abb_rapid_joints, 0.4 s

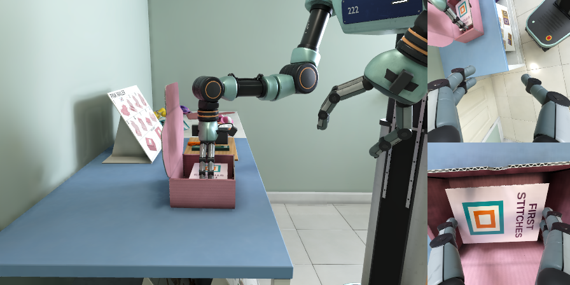R joints 16 -5 76 -4 -92 -61, 505 -202 67, 0 0 -100, 47 88 0, 126, tips 0 -81 142, 12 80 144, -12 80 144. L joints 0 34 117 64 -93 -24, 435 234 255, 16 -51 -85, -66 59 -47, 79, tips 0 48 145, 12 -48 146, -12 -48 146. Torso joints 852. Base. Camera 866 616 373, -41 -88 -24, -91 42 0
T_ROB_R: MoveAbsJ [16.0,-4.6,75.8,-4.3,-91.9,-61.0], vmax, fine, tool0;
T_ROB_R: g_MoveTo 126.1;
T_ROB_R: Set_thumb [0.0,-80.7,142.5];
T_ROB_R: Set_index [11.5,79.6,143.8];
T_ROB_R: Set_middle [-11.5,79.6,143.8];
T_ROB_L: MoveAbsJ [0.4,34.2,117.1,63.9,-93.1,-23.6], vmax, fine, tool0;
T_ROB_L: g_MoveTo 79.0;
T_ROB_L: Set_thumb [0.0,48.4,145.2];
T_ROB_L: Set_index [11.5,-47.6,146.5];
T_ROB_L: Set_middle [-11.5,-47.9,146.4];
Set_torso [851.5];
Set_base [0.0,0.0,0.0];

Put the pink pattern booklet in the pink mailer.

T_ROB_R: MoveAbsJ [17.2,-4.1,65.9,-3.8,-82.9,-60.5], vmax, fine, tool0;
T_ROB_R: Set_thumb [0.0,-66.3,148.2];
T_ROB_R: Set_index [11.5,69.2,148.0];
T_ROB_R: Set_middle [-11.5,68.3,148.2];
T_ROB_L: g_MoveTo 79.2;
T_ROB_L: Set_thumb [0.0,48.7,145.2];
T_ROB_L: Set_index [11.5,-47.9,146.6];
T_ROB_L: Set_middle [-11.5,-47.8,146.5];
Set_base [-0.1,-0.1,0.0];
